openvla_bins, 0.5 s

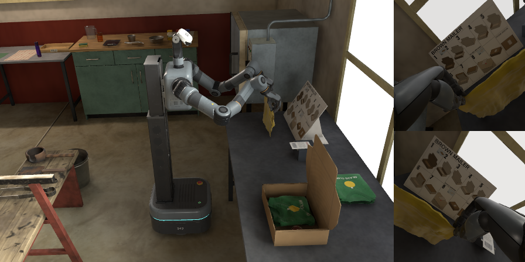R 483 -139 2296, 4 86 50, 100 -3 -2, 0, tips 15 37 124, 24 50 125, 6 51 125, -13 47 121. L 484 -254 2501, 5 87 48, -100 4 3, 0, tips 15 -36 124, 24 -49 124, 6 -48 125, -13 -48 121. Base. Camera 1210, -4 -87 -48

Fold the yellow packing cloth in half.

121 134 131 127 131 122 0 128 128 128 128 128 128 128 128 128 128 128 128 121 134 131 128 131 123 0 128 128 128 128 128 128 128 128 128 128 128 128 128 128 128
